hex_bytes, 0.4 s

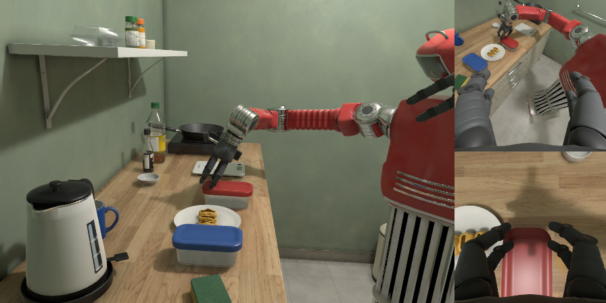R -48 404 1085, -47 88 4, 5 -1 100, 61, tips 18 -39 147, 18 38 147, -18 39 145, -18 -38 146. L 421 74 663, -33 60 73, 86 -12 49, 126, tips 18 74 147, 18 -74 147, -18 -74 147, -18 74 147. Camera 494, 1 27 96, 100 -4 0

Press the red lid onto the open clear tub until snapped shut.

8847F9703800800800838800800800800800800800800800800800800800800800800800800000800800800800800800800800800800800800
